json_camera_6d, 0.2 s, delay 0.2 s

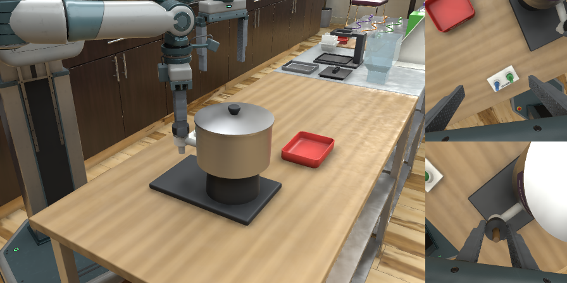R -78 -36 990, 1 89 46, 19 45 -87, 41. L 28 -225 1133, 1 89 46, -78 29 -55, 128. Base. Camera 568, -1 -89 -46
{"right": {"position": [-0.078, -0.036, 0.990], "rotation": [0.982, -0.094, 0.162, 0.187, 0.447, -0.875], "gripper": 0.041}, "left": {"position": [0.028, -0.225, 1.133], "rotation": [0.627, 0.356, -0.693, -0.779, 0.292, -0.555], "gripper": 0.128}, "base": [0.000, 0.000, 0.000]}

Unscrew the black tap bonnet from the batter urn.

{"right": {"position": [-0.079, -0.038, 0.989], "rotation": [0.982, -0.092, 0.162, 0.186, 0.448, -0.874], "gripper": 0.056}, "left": {"position": [0.027, -0.225, 1.133], "rotation": [0.627, 0.356, -0.693, -0.779, 0.292, -0.554], "gripper": 0.128}, "base": [0.000, 0.000, 0.000]}
